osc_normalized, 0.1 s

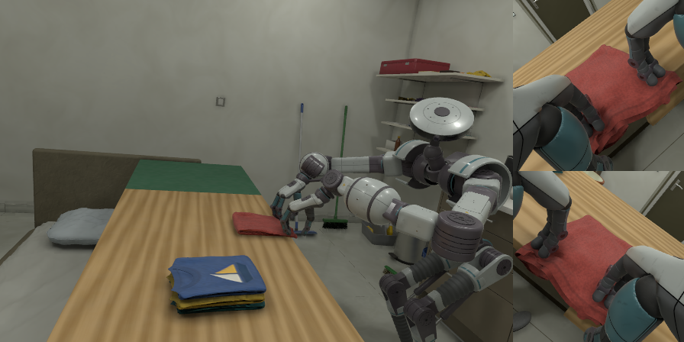R 764 -87 24, 1 6 -100, 98 20 2, 40, tips 21 27 153, 30 88 154, 6 88 154. L 765 64 24, 0 -5 -100, -98 22 -1, 40, tips 21 -28 154, 30 -88 155, 6 -89 155. Base. Camera 1239 1314 551, -22 -95 -22, -97 19 11

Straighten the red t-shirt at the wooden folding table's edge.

[0.000, 0.000, 0.000, 0.000, 0.000, 0.000, 0.32, 0.000, 0.000, 0.000, 0.000, 0.000, 0.000, 0.000, 0.000, 0.000, 0.000, 0.000, 0.000, 0.000, 0.000, 0.000, 0.34, 0.000, 0.000, 0.000, 0.000, 0.000, 0.000, 0.008, 0.004, -0.009, 0.000, 0.000, 0.000]
